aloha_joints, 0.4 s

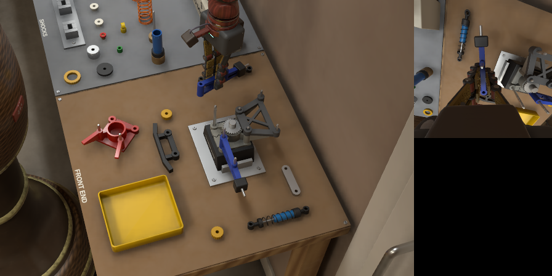R joints -11 30 33 78 -2 42 -32, 638 114 93, -4 -3 -100, 71 -71 0, 10. Torso joints 340. Camera 738 -822 1191, -7 57 -82, 99 15 2
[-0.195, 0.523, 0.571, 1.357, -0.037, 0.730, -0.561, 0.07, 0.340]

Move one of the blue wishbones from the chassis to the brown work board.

[-0.196, 0.586, 0.594, 1.327, -0.021, 0.675, -0.253, 0.02, 0.340]
